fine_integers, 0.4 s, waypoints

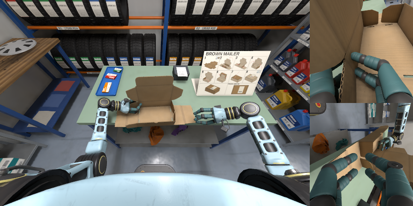R 384 -237 972, 13 83 -54, 7 54 84, 14, tips 18 -15 131, 19 15 131, -19 15 131, -19 -15 131. L 497 92 909, 21 -89 -41, -97 -15 -18, 0, tips 19 -12 120, 19 -24 129, -19 -19 129, -19 -7 123. Base. Head 0 55. Camera 121 -2 1489, 58 0 -82, 0 -100 0
38424,-23750,97204,1915,26854,14667,1412,1831,-1495,13106,1857,1537,13112,-1857,1547,13147,-1857,-1537,13102,49664,9249,90892,16115,-15505,12177,0,1866,-1202,12017,1857,-2401,12936,-1857,-1931,12917,-1857,-715,12333,0,0,0,-16,9586

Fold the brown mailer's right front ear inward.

37060,-26019,95473,2706,26187,15117,1505,1822,-1614,13106,1857,1475,13145,-1857,1626,13155,-1857,-1509,13093,49469,9081,89958,16194,-15478,11804,0,1884,-1530,11810,1857,283,11819,-1857,868,11505,-1857,-2534,10818,-15,23,-9,-22,9587
